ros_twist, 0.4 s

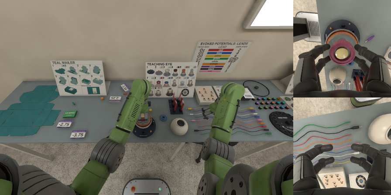R 497 -420 126, 0 0 -100, 12 99 0, 40, tips 18 -28 131, 18 28 131, -18 28 131, -18 -28 131. L 498 25 149, 0 0 -100, 100 5 0, 61, tips 19 38 146, 18 -38 146, -18 -38 146, -18 38 146. Base. Head 0 50. Camera 111 -2 791, 64 0 -77, 0 -100 0

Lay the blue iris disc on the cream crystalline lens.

right_twist: {linear: {x: 0.005, y: 0.037, z: -0.003}, angular: {x: 0.00, y: 0.00, z: 0.00}}
right_gripper: {position: 0.041}
right_thumb: {thumb_x: 0.000, thumb_y: 0.000, thumb_z: 0.000}
right_index: {index_x: 0.000, index_y: 0.000, index_z: 0.000}
right_middle: {middle_x: 0.000, middle_y: 0.000, middle_z: 0.000}
right_ring: {ring_x: 0.000, ring_y: 0.000, ring_z: 0.000}
left_twist: {linear: {x: 0.000, y: 0.002, z: 0.041}, angular: {x: 0.00, y: 0.00, z: 0.00}}
left_gripper: {position: 0.062}
left_thumb: {thumb_x: -0.003, thumb_y: 0.000, thumb_z: 0.000}
left_index: {index_x: 0.000, index_y: 0.000, index_z: 0.000}
left_middle: {middle_x: 0.000, middle_y: 0.000, middle_z: 0.000}
left_ring: {ring_x: 0.000, ring_y: 0.000, ring_z: 0.000}
cmd_vel: {linear: {x: 0.000, y: 0.000}, angular: {z: 0.000}}
head: {pan: 0.00, tilt: 0.00}
